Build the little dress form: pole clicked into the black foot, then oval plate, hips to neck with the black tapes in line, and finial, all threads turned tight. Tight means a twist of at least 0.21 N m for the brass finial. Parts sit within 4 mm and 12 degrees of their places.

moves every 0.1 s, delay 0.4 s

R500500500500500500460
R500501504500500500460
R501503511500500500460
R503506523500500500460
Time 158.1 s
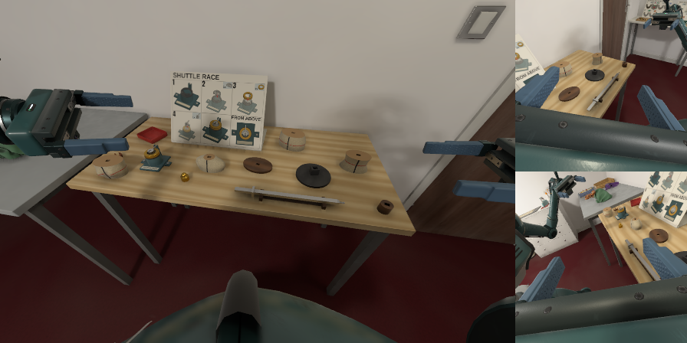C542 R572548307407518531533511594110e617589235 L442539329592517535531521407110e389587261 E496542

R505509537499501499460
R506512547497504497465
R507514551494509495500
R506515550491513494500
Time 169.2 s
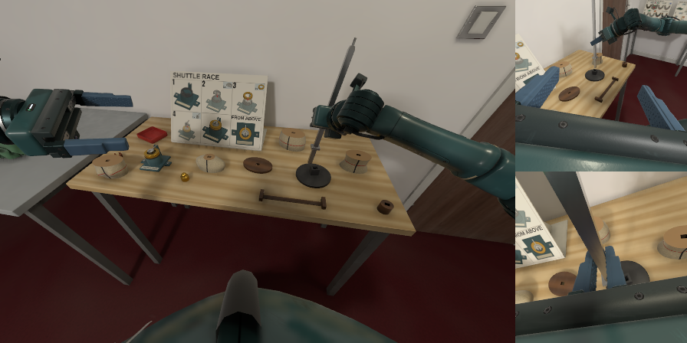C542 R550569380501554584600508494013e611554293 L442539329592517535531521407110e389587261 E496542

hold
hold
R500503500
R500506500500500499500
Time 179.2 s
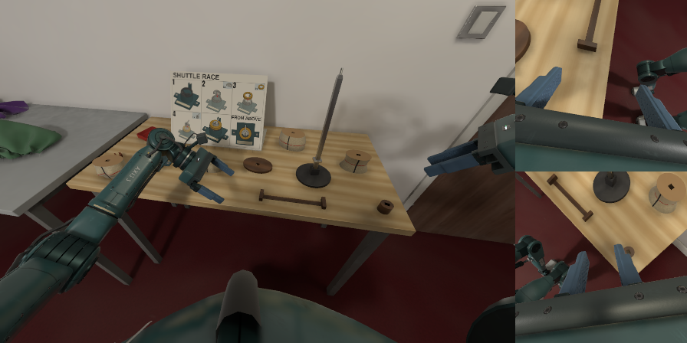C542 R591565327457582538566500575036e634554241 L477605349576564488485500401104e414586286 E496542

B530510478
R499501502499500500500 B542514469
R499501501 B551516463
B556517459
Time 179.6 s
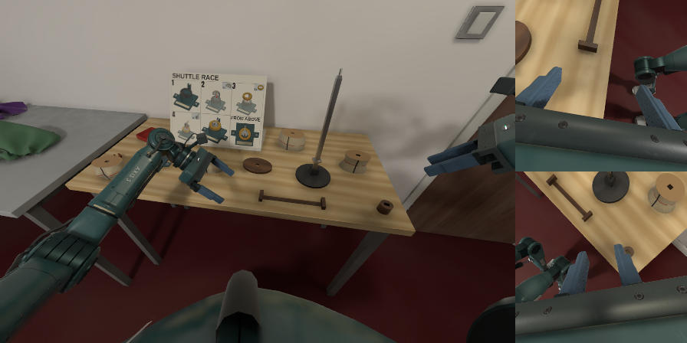C542 R591565327457582538566500575036e634554242 L477604350576564489485500401104e414586287 E496542

B556517459
B552516461
B544514466
B534511474
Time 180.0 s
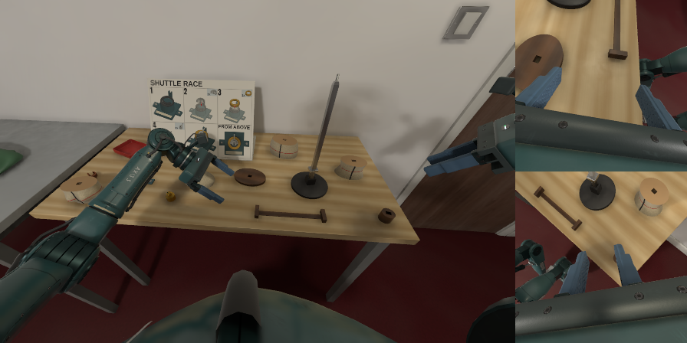C542 R591565327457582538566500575036e634554241 L477605349576564488485500401104e414586286 E496542

B520506485
hold
hold
hold
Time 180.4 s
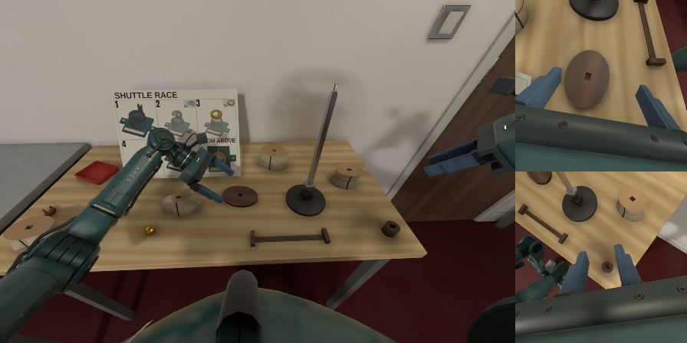C542 R591566326457582538566500575036e634554241 L477605349576564488485500401104e414586286 E496542

hold
hold
hold
L504506499
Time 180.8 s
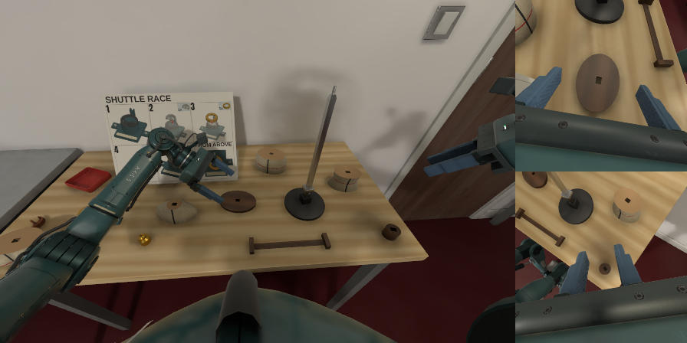C542 R591565327457582538566500575036e634554241 L477605349576564488485500401104e414586286 E496542

L508513498
L512521498
L514525498
L514524498
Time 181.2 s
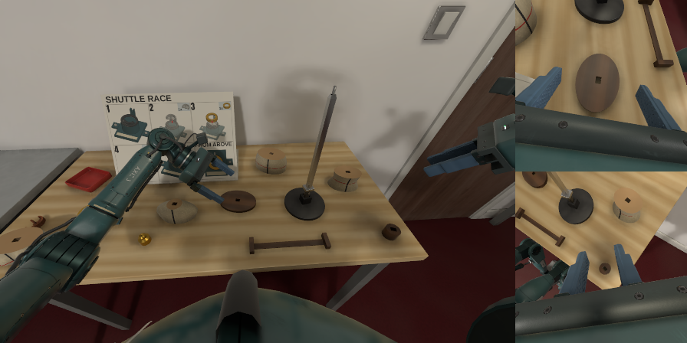C542 R591565327457582538566500575036e634554241 L477606349576564488485500401104e414586286 E496542

L511519498
L507512499
L505507499
hold
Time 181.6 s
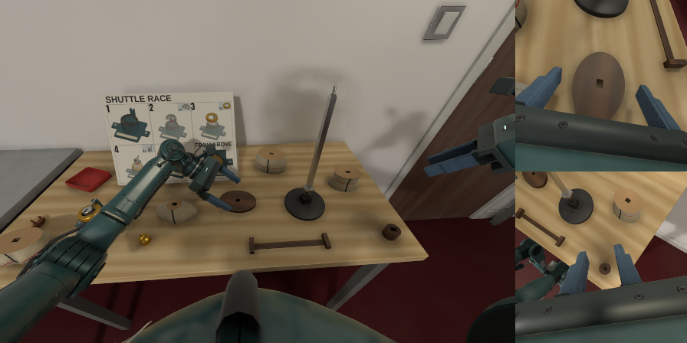C542 R591565327457582538566500575036e634554241 L483615348576564488485500401104e418589285 E496542

hold
L500500500500499500460
L500500500500499500460
L500500500500500500460
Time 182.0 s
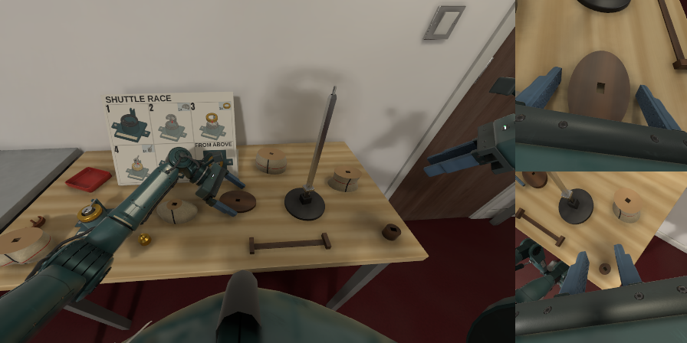C542 R591565327457582538566500575036e634554241 L485619348576564488485500401104e419591284 E496542

L500500500500500500460
L500500500500500500490
L500500500500500500490
L500500500499500500490
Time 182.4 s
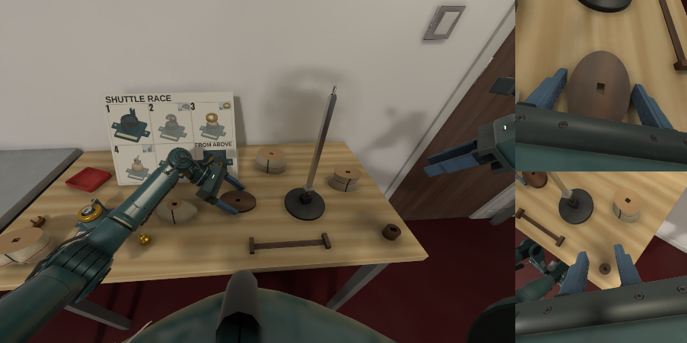C542 R591565327457582538566500575036e634554241 L485619348576564489485500401084e419591284 E496542

hold
hold
hold
hold
L500494500
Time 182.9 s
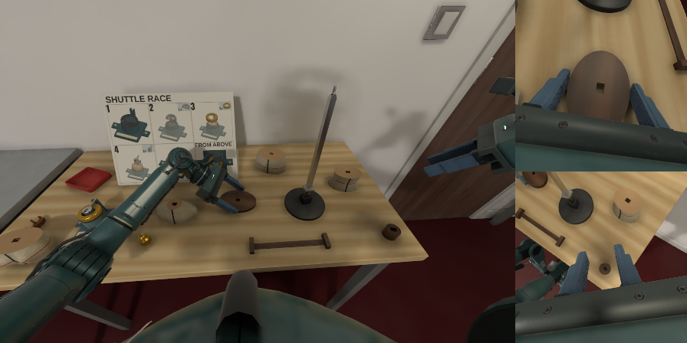C542 R591565327457582538566500575036e634554241 L485619348576564488486499401083e419591284 E496542

L500485500
L501470500501498500500
L503459499501496500500
L508452497500495500500e496493504
L513451494500494499500e500494505
L517450492500493499500e501493507
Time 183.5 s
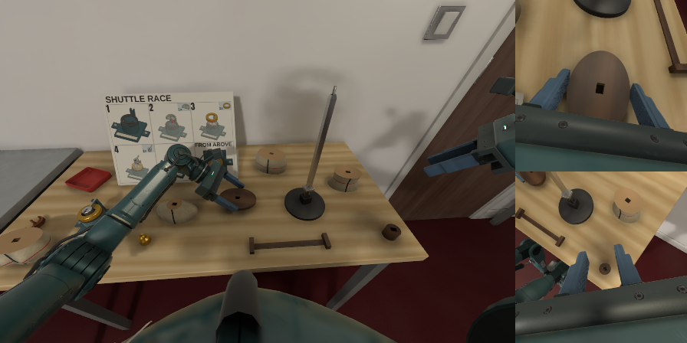C542 R591565327457582538566500575036e634554241 L486613348576564490487500401083e418589285 E496542

L519451490500494500500e503490510
L521452489500494500500
L521453489500494500500
L521453489500494500500
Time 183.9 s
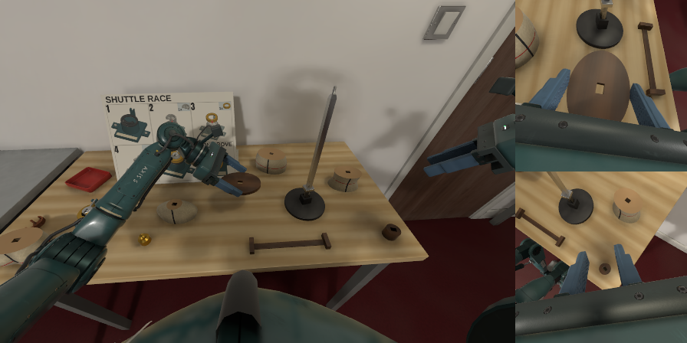C542 R591565327457582538566500575036e634554241 L491591346577564497496500400083e416586287 E496542

L522453488500495500500
L522454488500494500500
L522454488500494499500e518478517
L521453488500494499500e520476517
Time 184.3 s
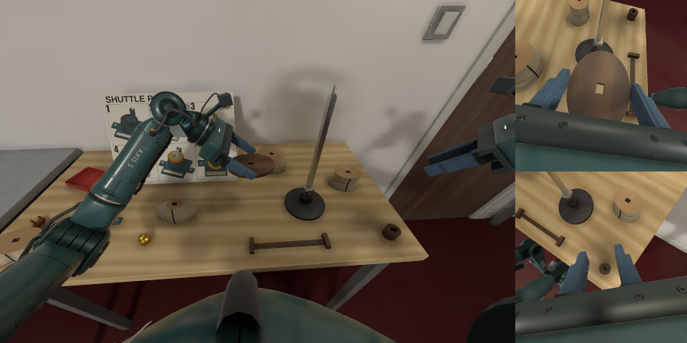C542 R591565327457582538566500575036e634554241 L500571341576565504505500400083e419579293 E496542

L521453488500494500500
L521453488500494500500
L520454487500494500500
L519455488501494500500
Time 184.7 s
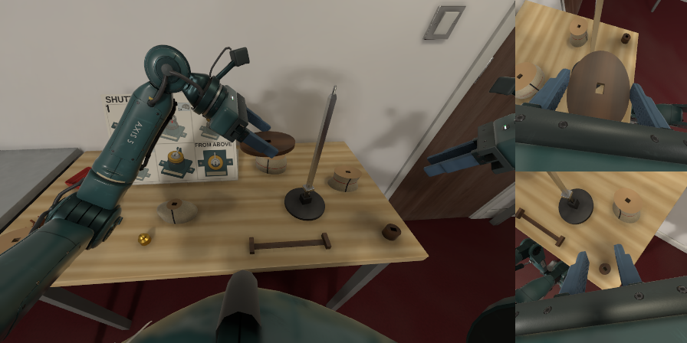C542 R591565327457582538566500575036e634554241 L509550336576564510514500401083e426570301 E496542

L517460490501495500500
L513471493500496500500
L508482496
L503491498
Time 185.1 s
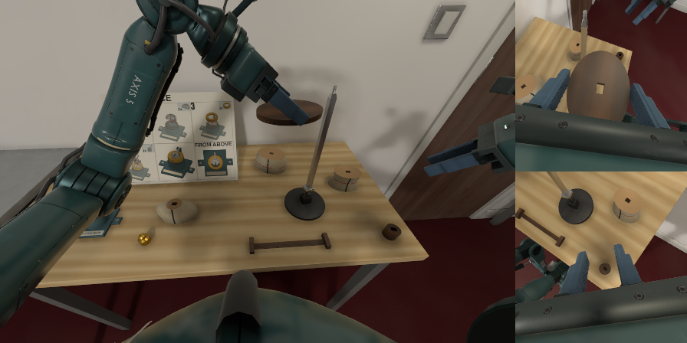C542 R591565327457582538566500575036e634554241 L518530331574565518523500403083e434554307 E496542

hold
hold
L500500500
L501500501
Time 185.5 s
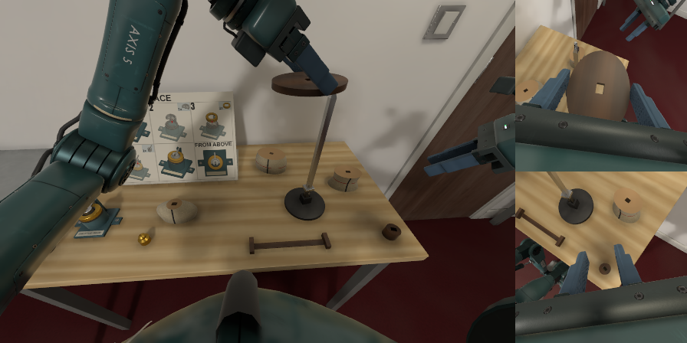C542 R591565327457582538566500575036e634554241 L522521328574565520526500404083e439546308 E496542

L504499504500499500500e505501500
L508499508
L514499514
L518498520
L520497522
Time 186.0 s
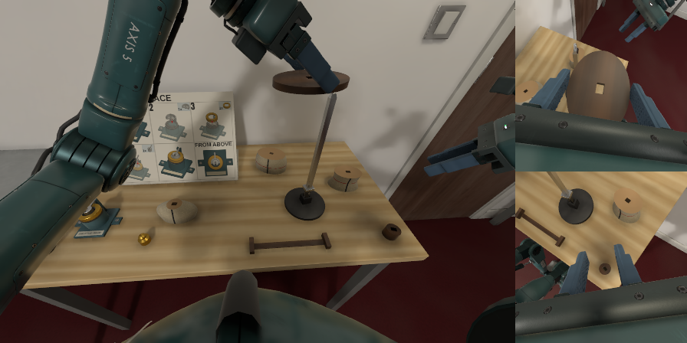C542 R591565327457582538566500575036e634554241 L523521329574565520527500404083e440546308 E496542

L520497522
L520499522
L520502521
L516507517
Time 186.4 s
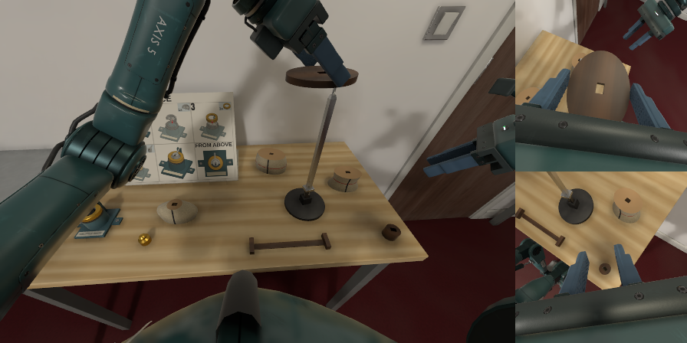C542 R591566327457582538566500575036e634554241 L530520337573565520527500404083e445542309 E496542

L511511512
L506512507500499499500
L502512503
L500509500
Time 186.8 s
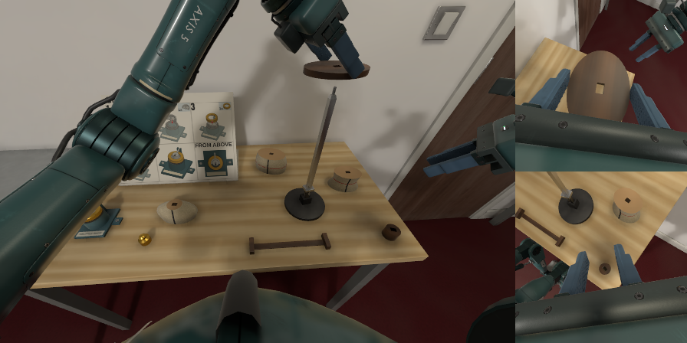C542 R591566327457582538566500575036e634554241 L538522346573565520527500404083e452539308 E496542

L500506500
L500508500
L499510499
L499511499e500510500
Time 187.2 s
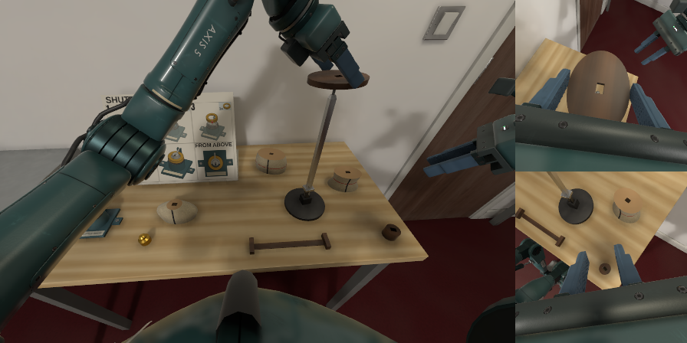C542 R591566327457582538566500575036e634554241 L539526347574564521528500404083e452542308 E496542

L500511500e500511499
L501511500e500510499
L500510500
L500511500
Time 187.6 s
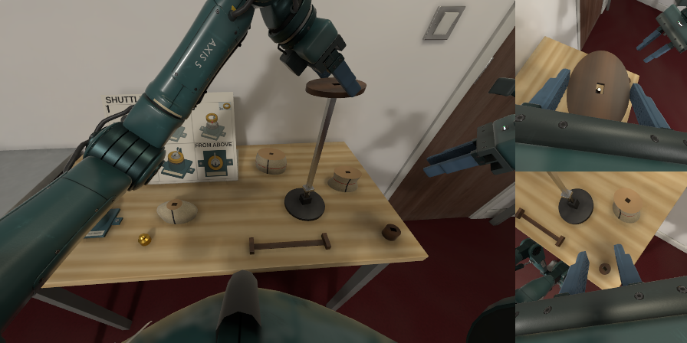C542 R591565327457582538566500575036e634554241 L539530347574564521528500404083e451545308 E496542

L500510500
L500507500
hold
L500500500
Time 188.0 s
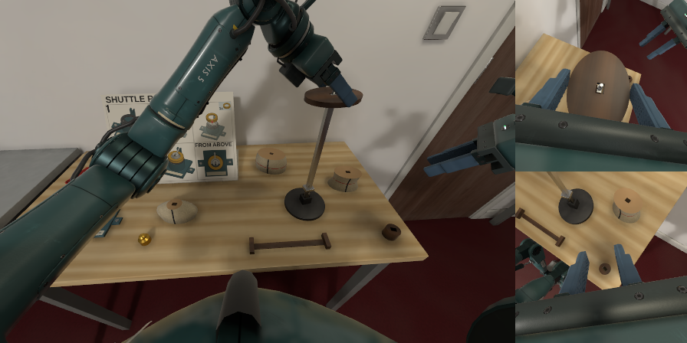C542 R591565327457582538566500575036e634554241 L539535347574564521528500404083e451549308 E496542

hold
L500501500
L500506500
L500515500
L500527500
L500536500
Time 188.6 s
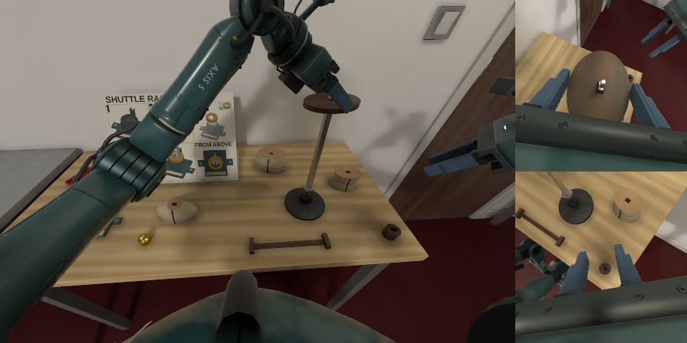C542 R591565327457582538566500575036e634554241 L539537347574564521528500404083e450551308 E496542

L500541500
L500542500
L500542500e495529490
L500542500
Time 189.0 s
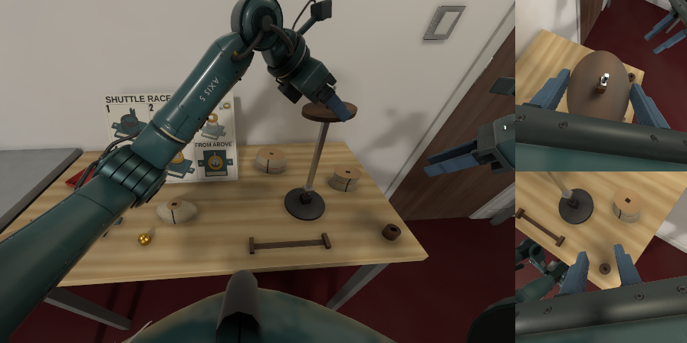C542 R591565327457582538566500575036e634554241 L539545347574564521528500404083e448558306 E496542

L500543500
L500543500
L500542500
L500541500
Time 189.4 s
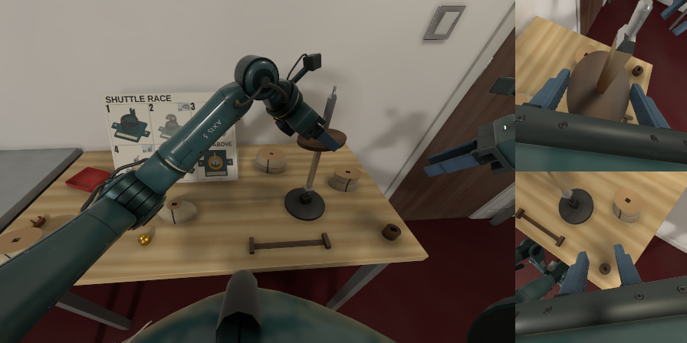C542 R591565327457582538566500575036e634554241 L539564347574564521528500404083e445570302 E496542

L500538500
L500533500
L500527500
L500521500e501512492
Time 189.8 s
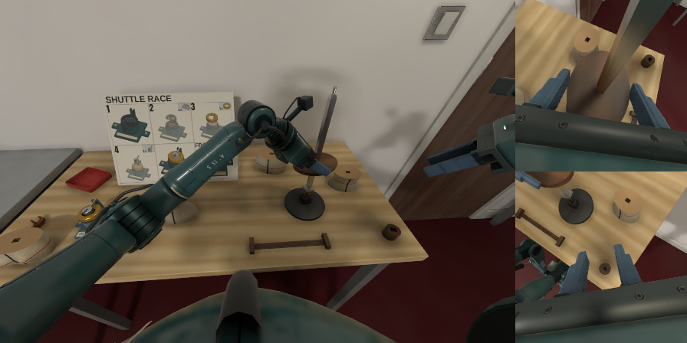C542 R591566327457582538566500575036e634554241 L539583347573565521528500404083e443579298 E496542

L500514500
L500508500
L500503500
hold
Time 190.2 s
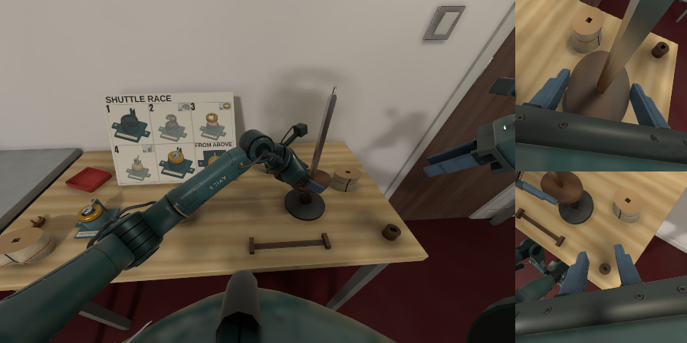C542 R591566327457582538566500575036e634554241 L539596347573565521528500404083e442585294 E496542

hold
L500500500500501499510
L500500500500501499508
L500500500500500500500
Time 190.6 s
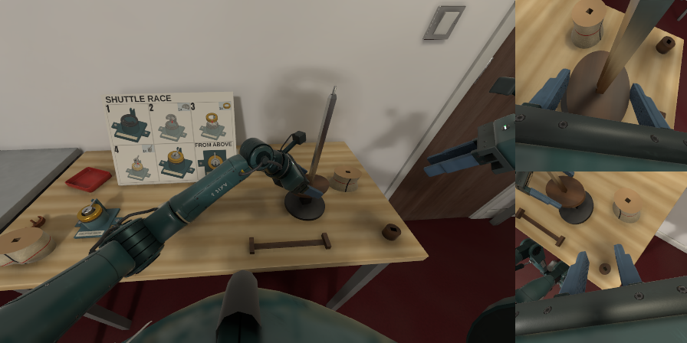C542 R591565327457582538566500575036e634554241 L539599347573565521528500404083e442586293 E496542

hold
L500499500500500500514
L496496499
L490491497
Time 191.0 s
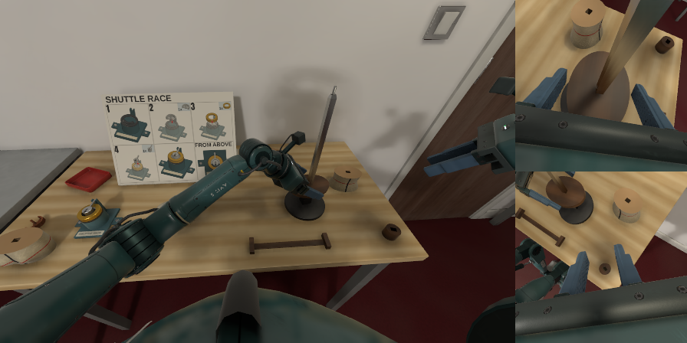C542 R591565327457582538566500575036e634554241 L539599347574564521527500404091e442586293 E496542

L480483494
L473477493
L474479493
L481484495
L491491497
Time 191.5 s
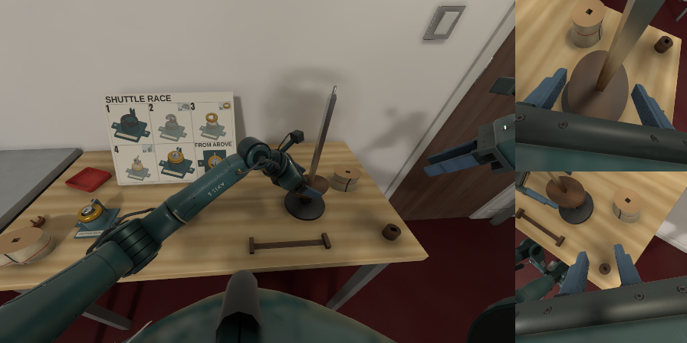C542 R591565327457582538566500575036e634554241 L536596346574564521527500404091e438586293 E496542

hold
L500500500
hold
R500501501500500500540 L499500500
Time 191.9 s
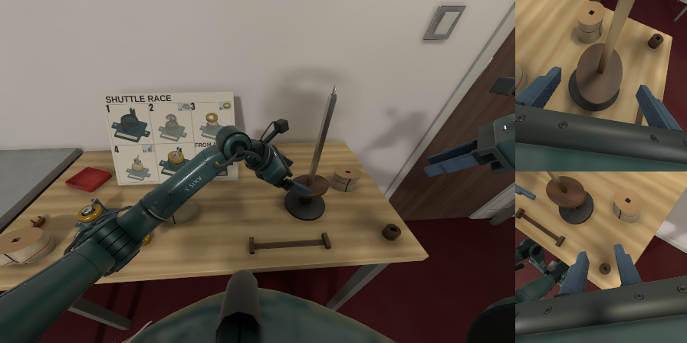C542 R591565327457582538566500575036e634554241 L526588344574564521528500404105e431584293 E496542

R497504503502500501540 L495500500
R494510506505501503540 L490500499
R486522509508501505540 L479500499
R479533511511501507540 L470500499
R474535518512500508540 L466501498
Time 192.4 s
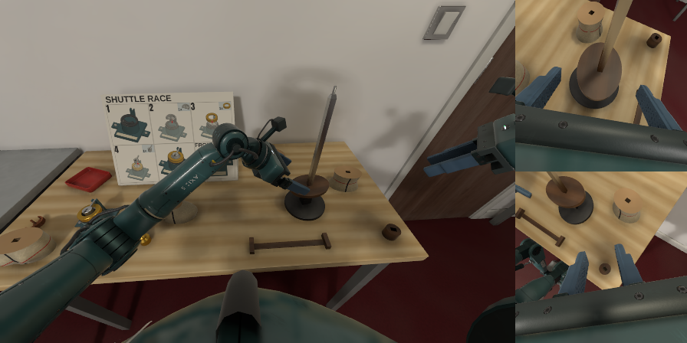C542 R591566327457582538566500575047e634554241 L526588344574564521527500404105e430584293 E496542

R472532524511499508500 L467501498
R478521524508499506500 L478501499
R485511522505499504500e505482514 L490500499
R489505520503499503500e507471517 L496500499
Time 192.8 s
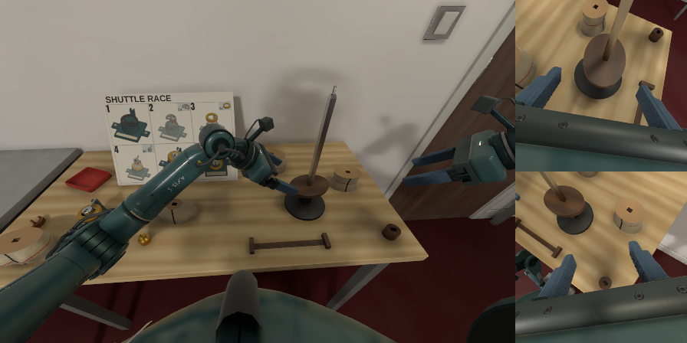C542 R584576331450572548567496574083e631563237 L516588343574564521528500404105e421585290 E496542

R490504520503499503500e505471519 L496500500
R491503519503499503500e502480519 L495500500
R493502518502499502500e498498519
R493501517501499501500e494519517
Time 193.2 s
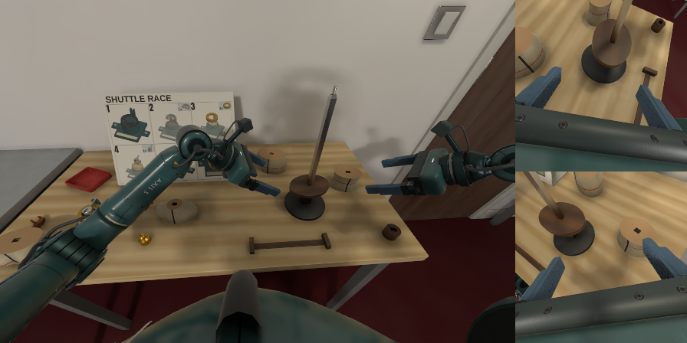C542 R575584341444563554566494575110e633556243 L508588342574564521527500404105e416585288 E496542

R491501517501498501500
R490502516501498501500
R490501516501498501500e488527517
R488501519501498501500
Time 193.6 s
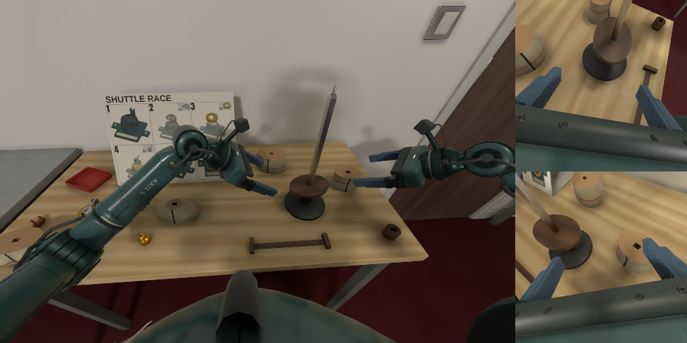C542 R571586349441559555564494576110e633556250 L506588342574564521527500404105e415585287 E496542

R480502529500496502500
R470502537500494502500
R462504539499493501500
R459506535499492500500
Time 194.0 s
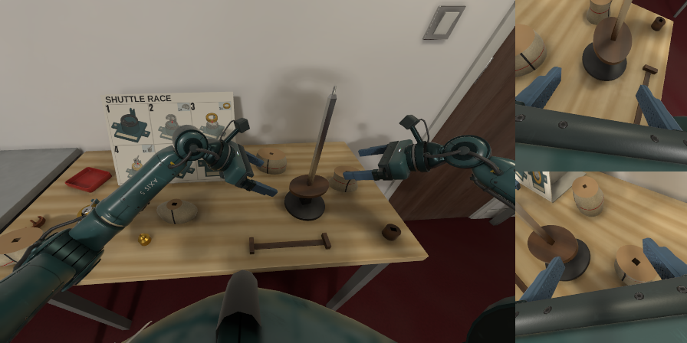C542 R567586356438557554562494578110e627568259 L506588342574564521527500404105e415585287 E496542

R456509531498492499500 L500500500
R455512527498491498500
R454513524497491498500
R455514522497491497500
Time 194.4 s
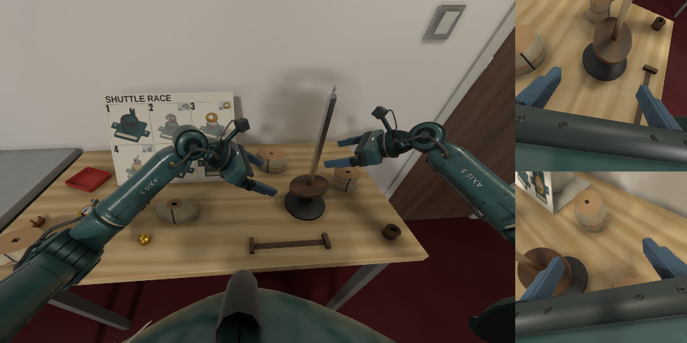C542 R553587371432556547554496584110e612577279 L506588342574564521527500404105e415585287 E496542

R456514521497491496500
R462512518497493496500
R473508513498496498500
R485504508499498499500
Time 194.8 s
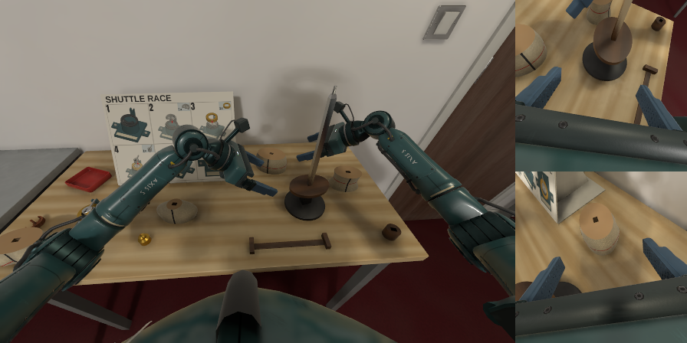C542 R534592383428560535542498591110e594576296 L506588342574564521527500404105e415585287 E496542

R494502504
hold
R500500500
hold
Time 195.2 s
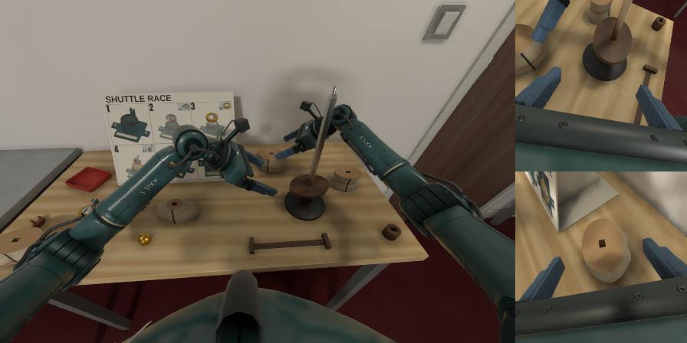C542 R519597390427564525533500594110e581572305 L506588342574564521527500404105e415585287 E496542

R500501500
R498506501
R496513502500501500500
R492521503501501500500
R490526504501501500500
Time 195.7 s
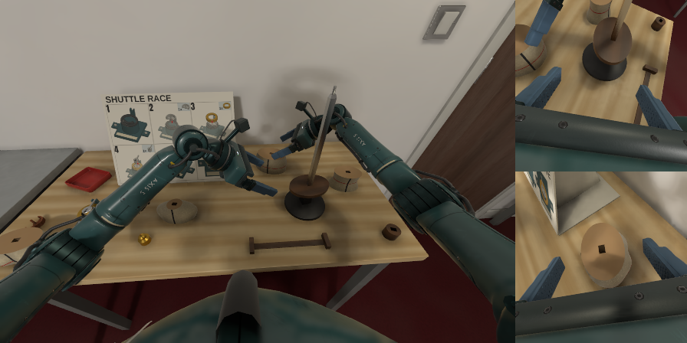C542 R518597390428564525533500595110e580572305 L506588342574564521527500404105e415585287 E496542

R489526504
R490524503
R492519502
R494514502
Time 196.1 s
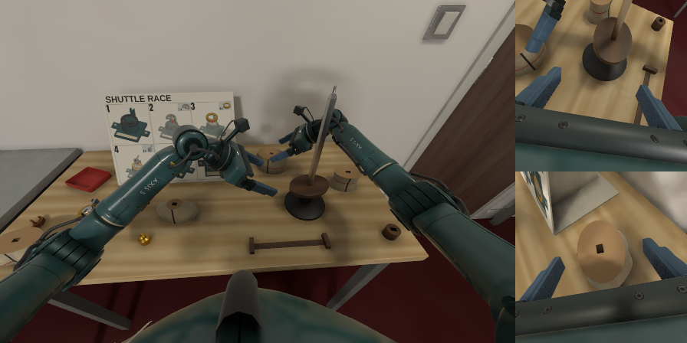C542 R516604391428564526534499594110e577574305 L506588342574564521527500404105e415585287 E496542

R496509502
R498505501
R499502501
hold
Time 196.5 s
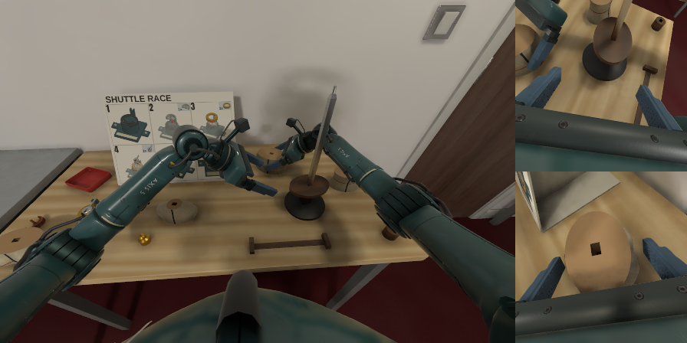C542 R512613393428564526534499594110e571576306 L506588342574564521527500404105e415585287 E496542

hold
R500499500500500500460
R500500500500500500460
R501500500500500500460
